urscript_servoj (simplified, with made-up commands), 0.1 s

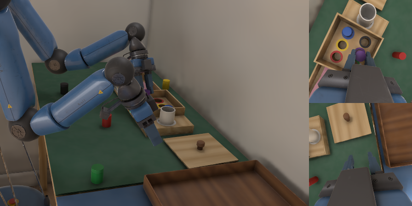R joints 28 8 127 15 -107 -21, 490 -374 89, 50 1 -87, 1 -100 -1, 45. L joints -19 29 94 22 -105 -43, 577 -42 85, 14 -43 -89, -95 -32 0, 31. Torso joints 547. Base. Camera 156 -1178 563, 35 85 -39, 94 -33 11
right: servoj([0.4928, 0.1327, 2.2080, 0.2581, -1.8621, -0.3632])
right: rq_move(134)
left: servoj([-0.3331, 0.5022, 1.6450, 0.3840, -1.8315, -0.7565])
left: rq_move(171)
set_torso([0.547])
set_base([0.000, 0.000, 0.0000])

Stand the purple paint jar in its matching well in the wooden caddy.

left: servoj([-0.3340, 0.4906, 1.6357, 0.3817, -1.8120, -0.7645])
left: rq_move(181)
